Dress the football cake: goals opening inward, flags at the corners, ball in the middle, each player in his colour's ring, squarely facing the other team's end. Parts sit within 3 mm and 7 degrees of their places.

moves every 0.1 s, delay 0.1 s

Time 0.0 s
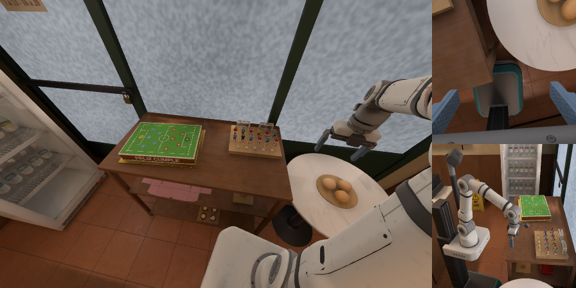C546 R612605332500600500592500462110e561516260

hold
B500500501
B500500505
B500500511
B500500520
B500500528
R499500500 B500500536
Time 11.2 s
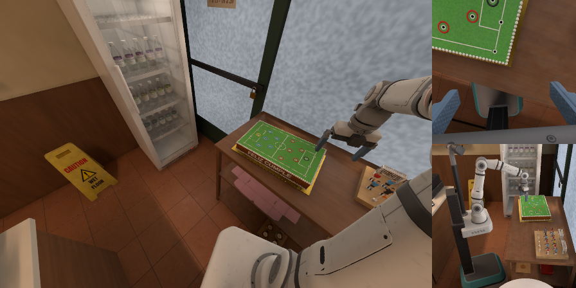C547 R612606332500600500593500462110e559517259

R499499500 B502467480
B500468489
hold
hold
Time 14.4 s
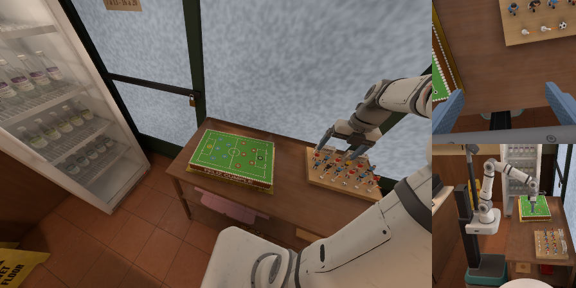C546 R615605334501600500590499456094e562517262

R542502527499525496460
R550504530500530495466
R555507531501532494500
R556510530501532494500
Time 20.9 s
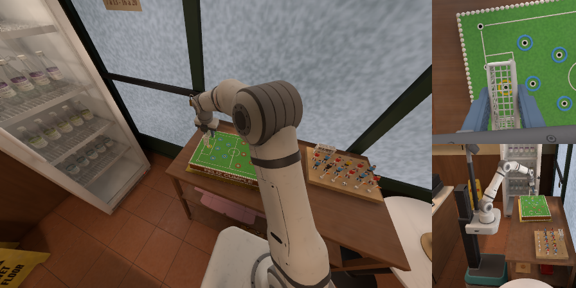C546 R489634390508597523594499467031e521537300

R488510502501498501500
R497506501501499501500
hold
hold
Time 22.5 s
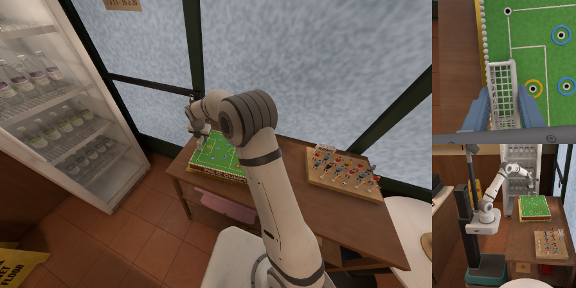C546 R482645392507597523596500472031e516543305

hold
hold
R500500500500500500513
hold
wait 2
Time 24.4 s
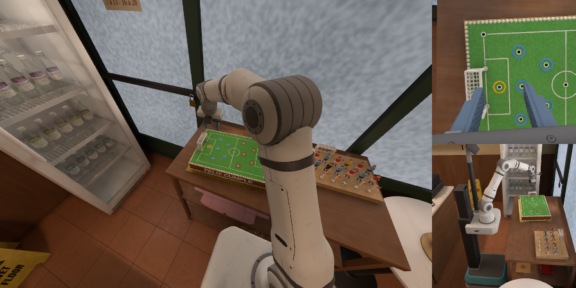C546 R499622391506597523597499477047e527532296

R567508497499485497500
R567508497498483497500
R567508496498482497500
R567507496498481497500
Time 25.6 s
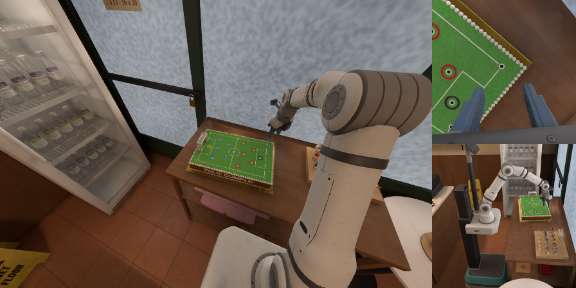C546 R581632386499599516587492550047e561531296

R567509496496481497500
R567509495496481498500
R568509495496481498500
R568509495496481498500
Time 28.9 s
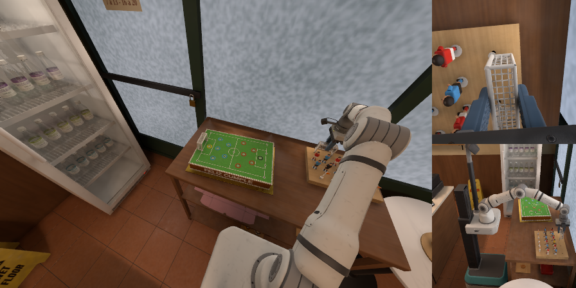C546 R656649382500600500535501594031e601564311

R487446497500503500500
R473459494500508500500
R458474491500515500500
R444490488499523500500
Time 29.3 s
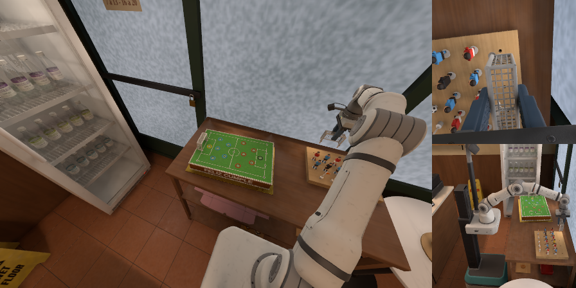C546 R650629380500600500540500592031e596554307

R438500487499529500500
R435506486500532501500
R435508486500533501500
R434508485500534500500
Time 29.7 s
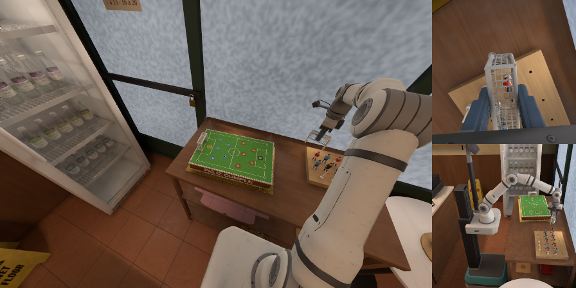C546 R627627375500600500571500571031e582539299

R434509486500534500500
R435509486500534500500
R436509486500533501500
R438509487500533501500
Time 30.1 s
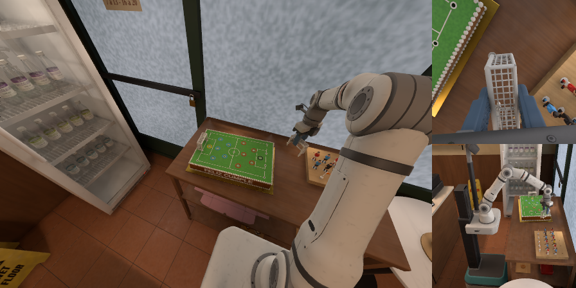C546 R600631370501600500595499531031e568530292

R442509488500533501500
R452510489500529501500
R463510492500524501500
R478510495500516500500
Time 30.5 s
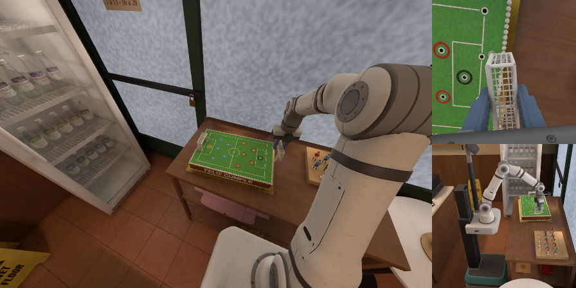C546 R577635365500600500599500487031e559526288

R489509498500509500500
R497506499
hold
hold
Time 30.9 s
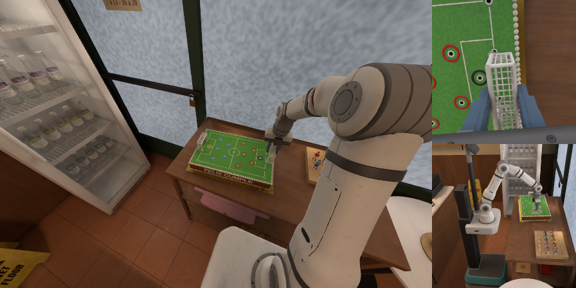C546 R570638363501600500596500471031e556525288

hold
R501502500
R501505499499500500500
R501508499
R500510500
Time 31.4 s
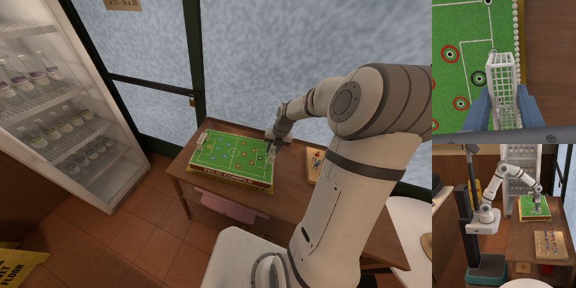C546 R571639363500600500596500471031e557526289

R500510500
R500509500
R500507500
R500505500
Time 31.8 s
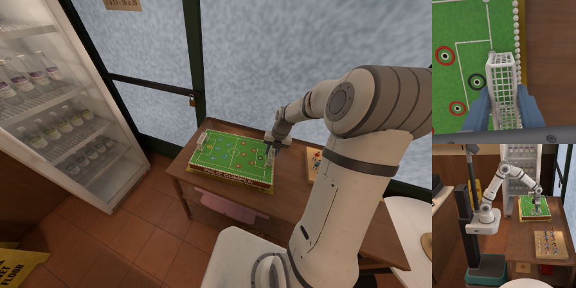C546 R571643363500600499596499471031e557527291

hold
hold
R500501499500500500513
hold
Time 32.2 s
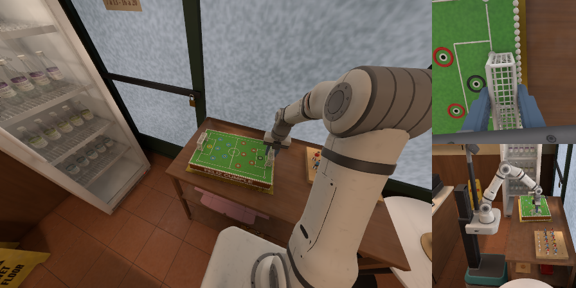C546 R571644363500600499596499471031e557527292

hold
R500500500
R500498500
R500492500
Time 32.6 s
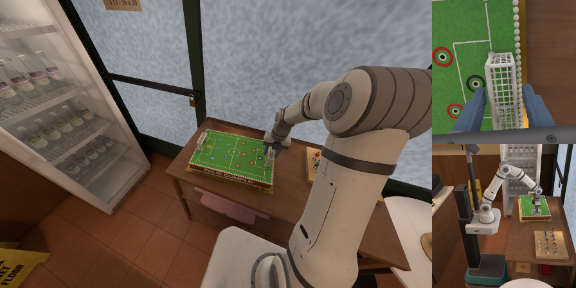C546 R571645363500600499596499471044e557527292

R500484500
R501470499
R505459498
R515460494500502500500
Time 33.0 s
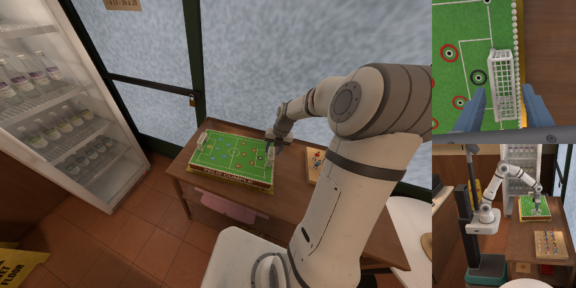C546 R571636363500600499596499471044e557526288

R528471490500506500484
R544489484500516500500
R555503480500528500500
R561514477500539500500
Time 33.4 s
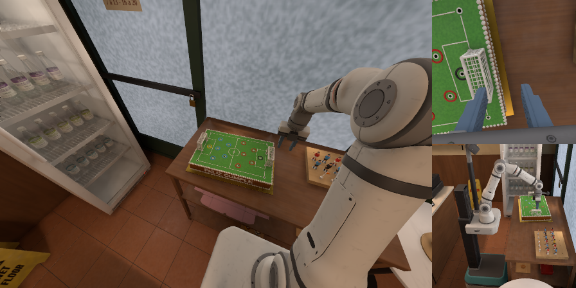C546 R584627358500600500590500457036e559522281

R562519478500545500500
R561522478500547499500
R561522478499548499500
R559520478500548499500
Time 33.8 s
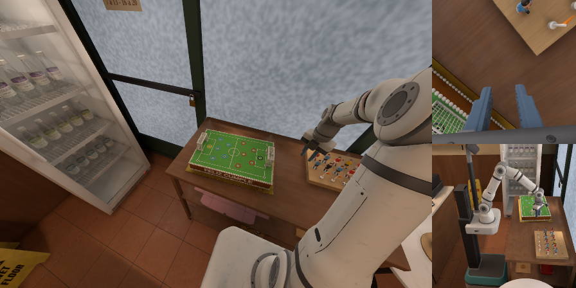C546 R609634349500600500548500413028e569524281

R556518479500548500500
R546516483500545499500
R535515487500540499500
R520513493500528499500
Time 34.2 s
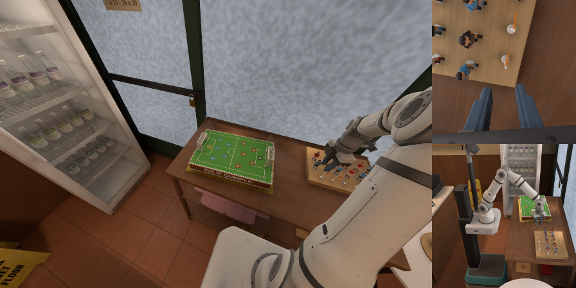C546 R630642341500600499485499401028e580528283

R509512497500516500500
R502507500
hold
R499500499500500499500
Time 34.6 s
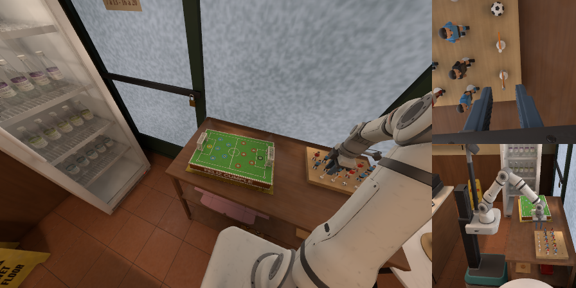C546 R634646340500600500465499406028e585531284

hold
hold
R501506500
R501514500
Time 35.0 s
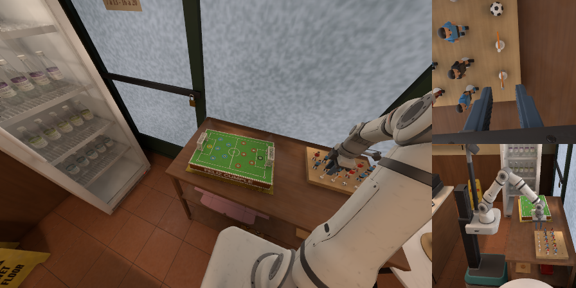C546 R634646340500600500465500406028e584530284

R501524500
R501530500
R501531500
R500526500
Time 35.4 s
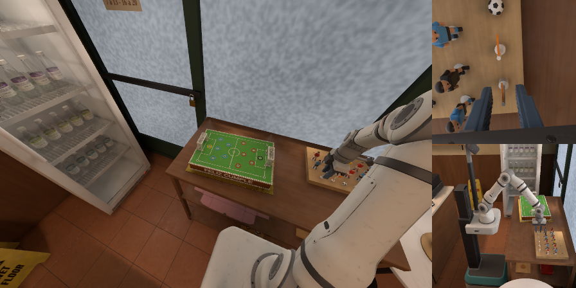C546 R634656340500600499465500406028e587534287

R500518500
R499511499500500500483
hold
R500501500
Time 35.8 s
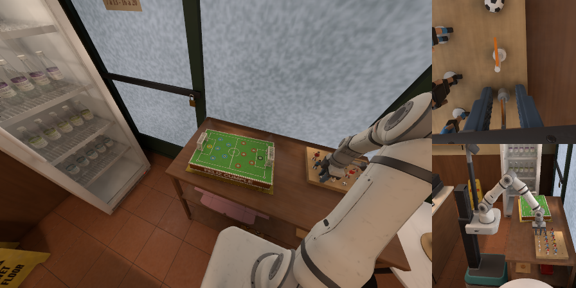C546 R634663340500600499465499406028e590537291

hold
hold
hold
R500498499
R500492499500500500497
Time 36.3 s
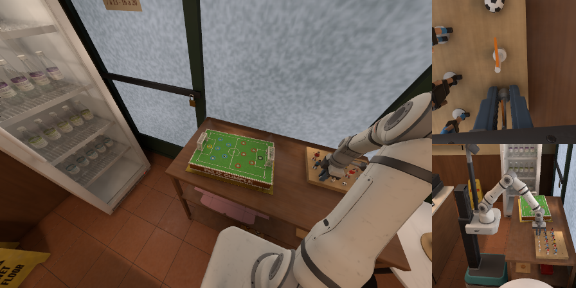C546 R634663340500600499465499406013e591537291

R500482500
R499465500
R496451502
R488442506
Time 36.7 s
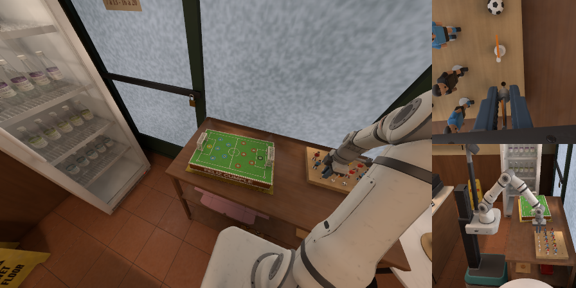C546 R634653340500600499465500406013e588534288

R477443512
R461455521
R449469528
R441481532
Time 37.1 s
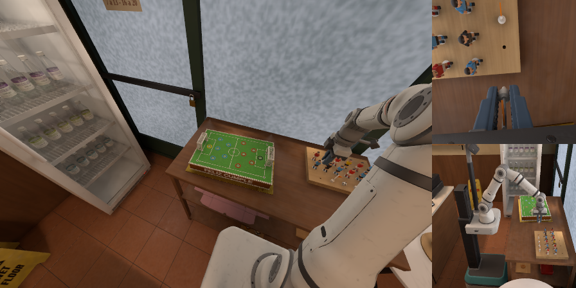C546 R622632346501600499465500406013e577526281

R439488533500499501500
R438493534
R437496534
R437498534
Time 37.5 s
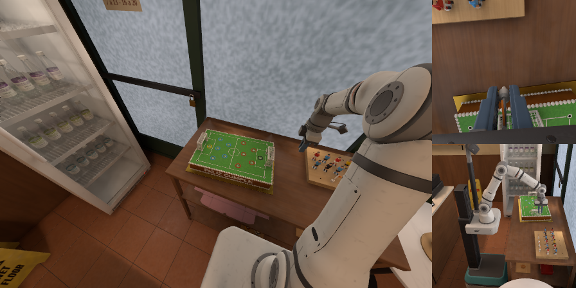C546 R598628360500600499466499406013e567525283

R437498534501499500500
R438498534
R437499534500499501500
R438500534500499501500
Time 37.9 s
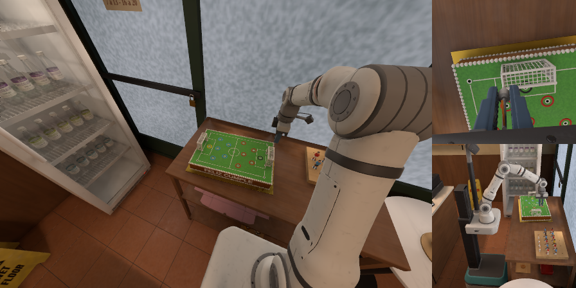C546 R572627373501600500467500406013e558526290

R438500534
R437500534501499501500
R437501534500499501500
R438502534
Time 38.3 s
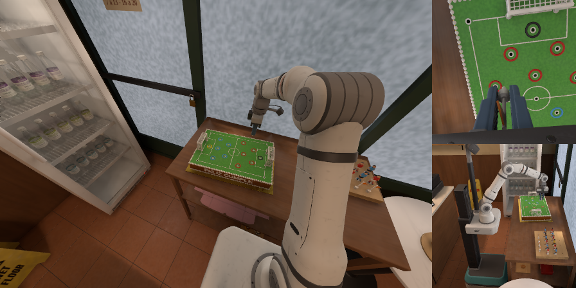C546 R546627387500600500468500405013e549532299

R438502534500499500500
R438502534501499500500
R437504534
R438506534501499501500
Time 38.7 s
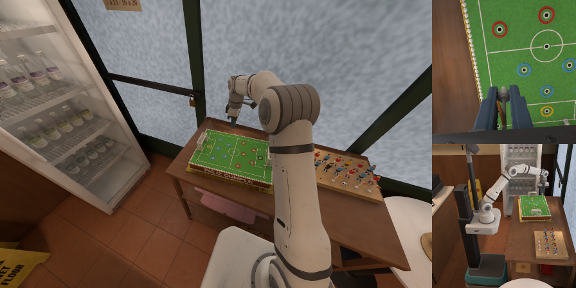C546 R521627401501600499469500405013e538542311

R440510533
R446517529500499501500
R456525524500499500500
R472532516
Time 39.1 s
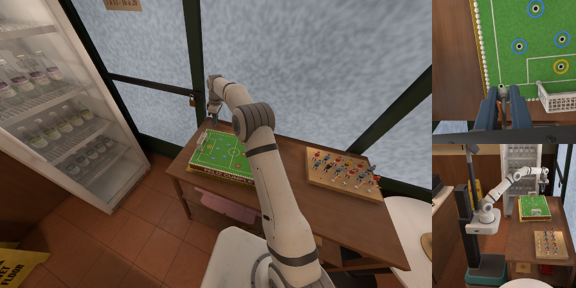C546 R498633413500600499470499405013e525560324

R487535508
R497528502
R500518500
R500507500
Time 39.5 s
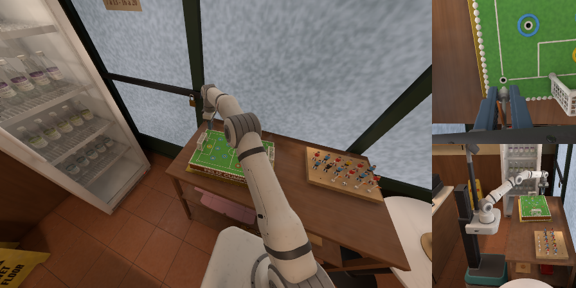C546 R492645416501600499471500404013e520572329

R500502500
hold
hold
R501501500500506500500
R502502500500512500500
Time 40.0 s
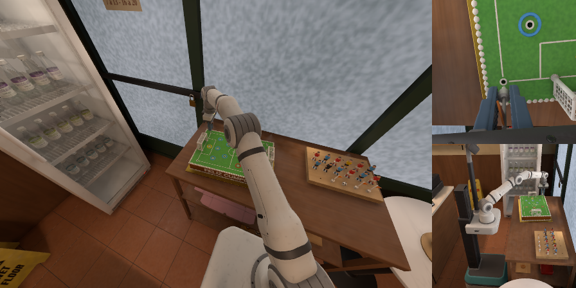C546 R492647417500600500470500405013e520572329

R502503500500512500500
R502504500500508500500
R501508500500504500500
R501512500
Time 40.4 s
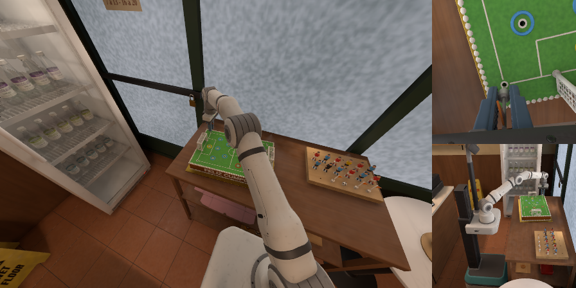C546 R493648417500600500457500410013e521572329

R500513500
R500511500
R500509500
R500506500
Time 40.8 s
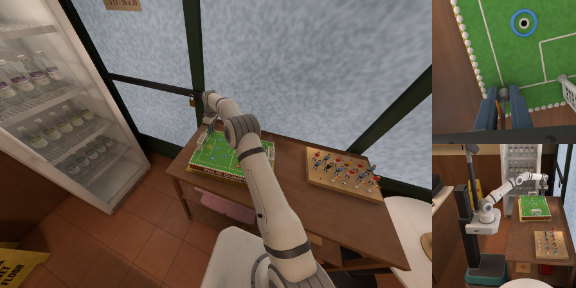C546 R493653417500600499456500410013e520574330

hold
hold
hold
R500500500500500500513
hold
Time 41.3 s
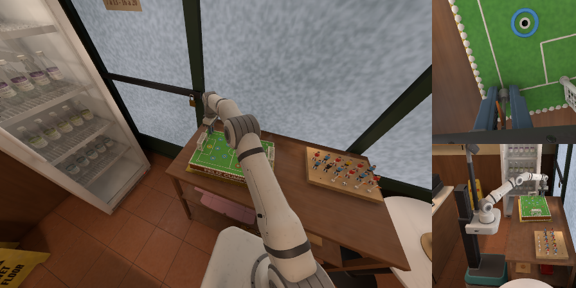C546 R493654417500600500456500410013e520574330

hold
hold
R500496500
R500489500
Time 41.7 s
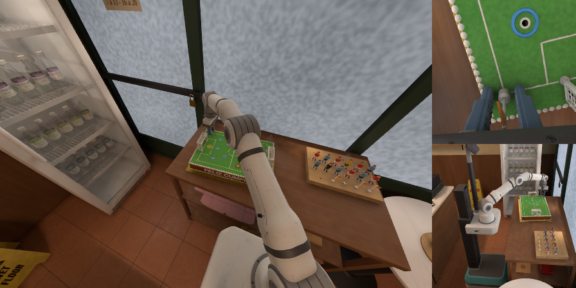C546 R493654417500600500456500410026e520574330

R500475500
R500460499
R501446499
R502438498
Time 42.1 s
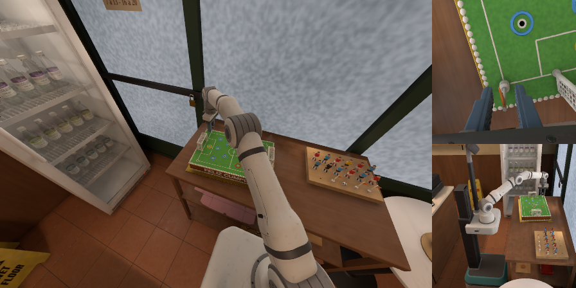C546 R493645417500600500456500410026e521572329

R506438496
R512446493
R523461488500500500503
R536480481
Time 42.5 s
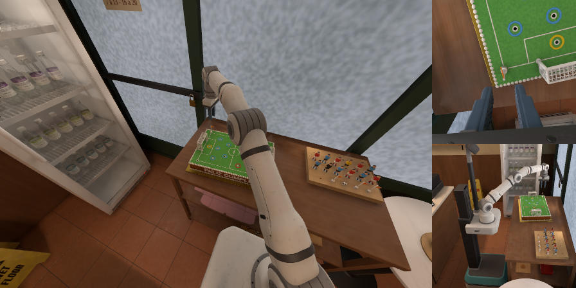C546 R496621415500600500456500410026e523565326

R548495474500499500500
R556505469
R559510468
R560511468500499500500
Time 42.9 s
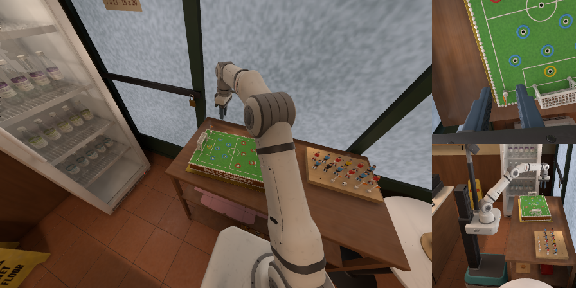C546 R513617406500600500457500410029e533547315

R560511468
R559510468499499499500
R559510468499499499500
R559510468
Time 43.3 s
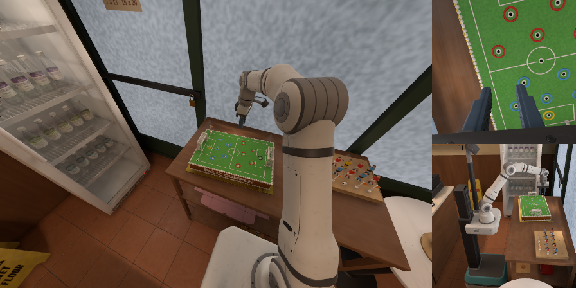C546 R538621393500600500458500409029e544535304

R560510468500499500500
R560510468
R560510468500499499500
R559509468499498499500
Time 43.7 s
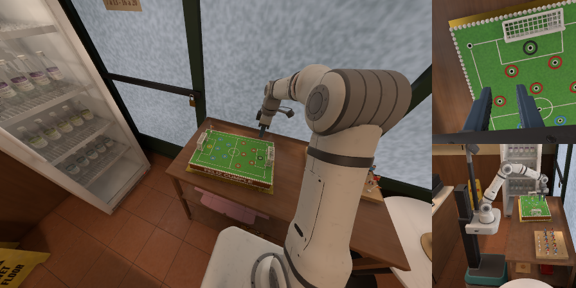C546 R562626380500600500459500409029e553529295

R559509468
R559509469
R560509468500499500500
R560509468
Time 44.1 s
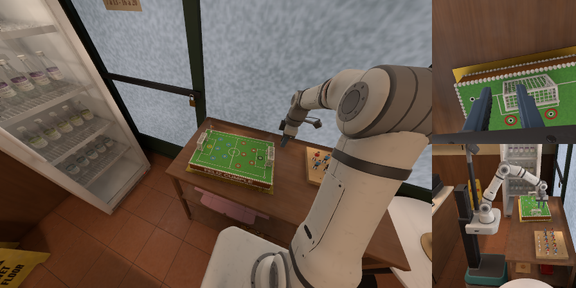C546 R586630367500600499461499408029e562526289

R560510468500499499500
R559510469
R559510468499499499500
R560510468
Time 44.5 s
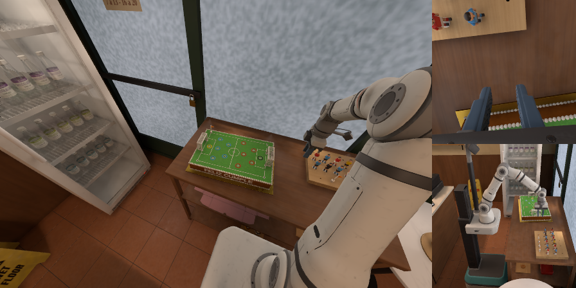C546 R610634354500600500462500407029e571526284

R559511469500499500500
R556512471500499500500
R548514475
R538516480500499499500
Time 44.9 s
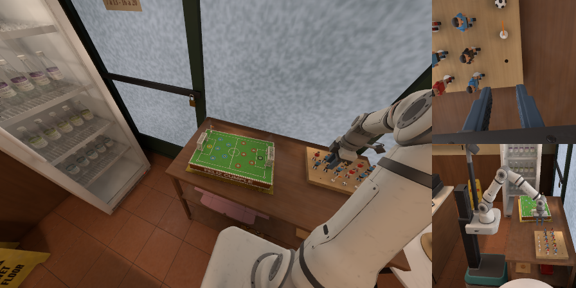C546 R634638341499600500464500407029e583529282

R524516487
R511514494
R503509498
R500505500
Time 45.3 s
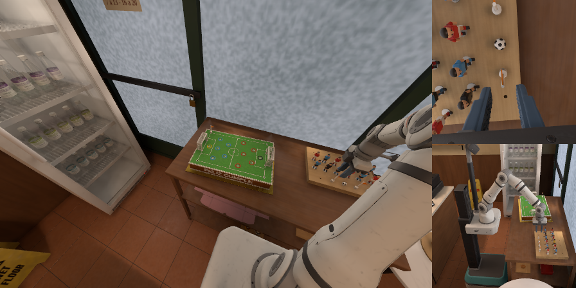C546 R645644335500600500465500406029e590532282

hold
hold
hold
hold
R500506500
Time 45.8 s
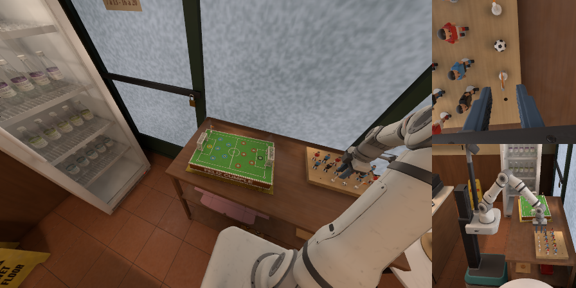C546 R645646335500600500465500406029e590533283

R501513501
R501524501
R501530500
R500531499
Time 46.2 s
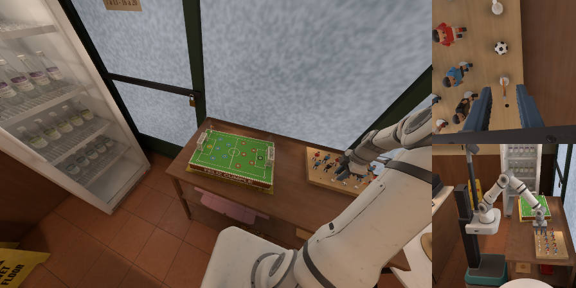C546 R646652335500600500465500406029e592535285

R500525500
R500517500
R500511500500500500481
R500505500
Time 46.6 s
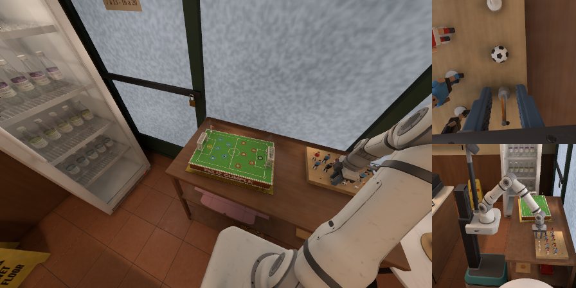C546 R646662335500600500465500406029e596539288

hold
hold
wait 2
R500499500
R500492500
